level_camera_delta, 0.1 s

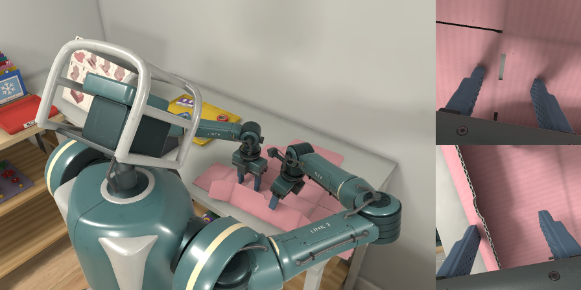R 173 819 822, -15 97 21, 65 -6 76, 70. L 87 867 939, 0 100 0, 75 0 -66, 56. Base. Camera 882, -1 60 80, 100 2 0

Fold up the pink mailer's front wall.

R478487474500500500499 L499508500499500500501 B500500500
